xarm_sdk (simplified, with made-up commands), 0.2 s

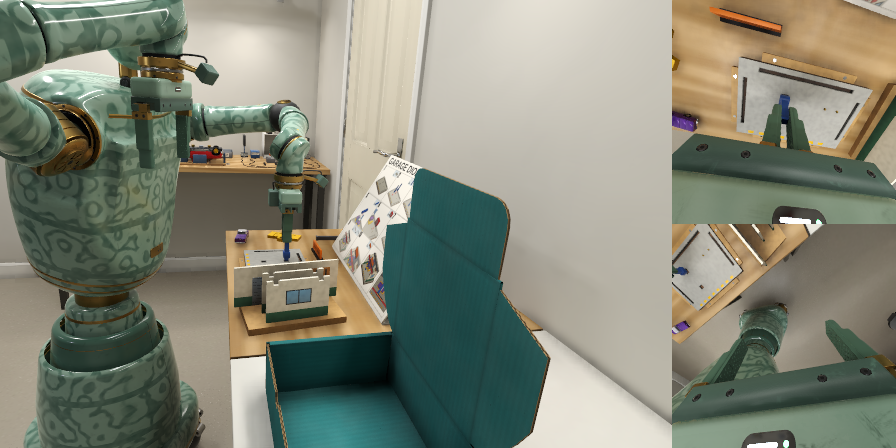R 340 -268 296, 0 0 -100, 0 -100 0, 110. L 486 9 79, 0 0 -100, 36 -93 0, 9. Base. Camera 698 -942 410, -10 95 -29, 99 12 6
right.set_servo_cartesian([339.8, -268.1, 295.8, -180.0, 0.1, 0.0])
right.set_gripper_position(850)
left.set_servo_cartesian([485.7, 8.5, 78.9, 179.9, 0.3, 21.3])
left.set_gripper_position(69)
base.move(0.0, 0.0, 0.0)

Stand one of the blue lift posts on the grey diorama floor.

left.set_servo_cartesian([485.3, 8.6, 73.4, 179.9, 0.3, 21.3])
left.set_gripper_position(48)
